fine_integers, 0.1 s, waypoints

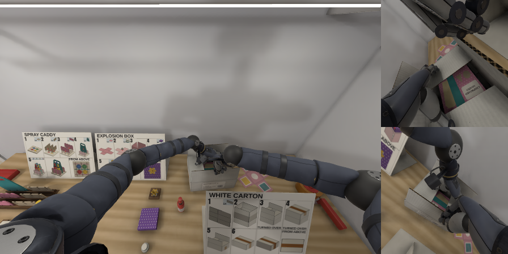R 499 -11 1001, -18 -7 -98, 92 34 -20, 0, tips 12 51 121, 21 47 124, 4 53 124, -13 50 121, -27 53 109. L 618 35 892, 1 0 -100, -38 93 -1, 96, tips 15 36 106, 21 -129 107, 4 -131 108, -13 -131 104, -31 -125 83. Base. Camera 129 22 1569, 75 21 -63, 27 -96 0
49911,-1108,100107,-17274,-24780,2501,0,1214,5071,12124,2080,4718,12413,352,5268,12444,-1258,5046,12134,-2724,5332,10940,61812,3479,89232,-6072,30765,-80,9600,1456,3638,10613,2097,-12922,10691,361,-13111,10783,-1282,-13067,10426,-3111,-12516,8324,0,0,0

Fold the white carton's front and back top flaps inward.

50866,-845,99298,-17299,-24787,2481,0,2013,7863,10376,1909,3044,11464,481,4388,11957,-1261,5062,12142,-2730,5326,10940,61856,3580,88850,-6099,30862,60,9600,1437,3565,10686,2116,-13008,10645,346,-12905,10847,-1295,-13048,10455,-3109,-12529,8312,-1,1,-4
